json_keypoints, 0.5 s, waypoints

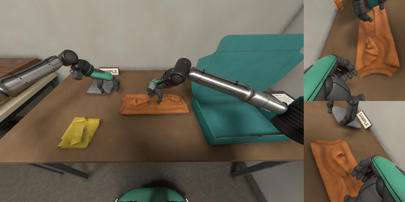R 530 -16 95, 0 1 -100, 80 61 1, 44, tips 15 17 124, 21 76 125, 4 77 125, -13 77 121, -28 78 109. L 589 224 94, 0 0 -100, -47 88 0, 44, tips 15 -18 124, 21 -76 125, 4 -76 125, -13 -76 122, -28 -78 110. Base. Head 0 35. Camera 162 -1 451, 70 0 -71, 0 -100 0
{"right": {"points": [530.0, -17.2, 215.3, 505.0, -35.3, 95.0, 555.8, 3.5, 95.6], "thumb": [15.0, 17.3, 124.4], "index": [20.8, 75.9, 125.3], "middle": [4.0, 76.5, 125.1], "ring": [-12.7, 76.6, 121.4], "little": [-27.6, 78.2, 109.3]}, "left": {"points": [588.6, 223.1, 213.9, 574.2, 251.7, 94.0, 604.0, 195.6, 93.9], "thumb": [14.9, -17.5, 124.1], "index": [21.3, -76.0, 125.2], "middle": [4.1, -76.2, 125.1], "ring": [-12.7, -76.5, 121.7], "little": [-27.5, -78.2, 109.7]}, "base": [0.0, 0.0, 0.000], "head": [-0.001, 0.618]}

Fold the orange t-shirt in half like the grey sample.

{"right": {"points": [532.0, -16.3, 214.2, 506.6, -34.6, 94.0, 557.4, 4.2, 94.3], "thumb": [15.1, 17.1, 124.4], "index": [20.7, 75.7, 125.3], "middle": [4.0, 76.6, 125.0], "little": [-27.6, 78.4, 109.3]}, "left": {"points": [590.5, 224.0, 212.3, 575.7, 252.4, 92.4, 605.5, 196.3, 92.3], "thumb": [15.0, -17.4, 124.2], "middle": [4.1, -75.9, 125.1], "ring": [-12.6, -76.5, 121.6], "little": [-27.5, -78.4, 109.7]}, "base": [21.6, 9.8, -0.001]}
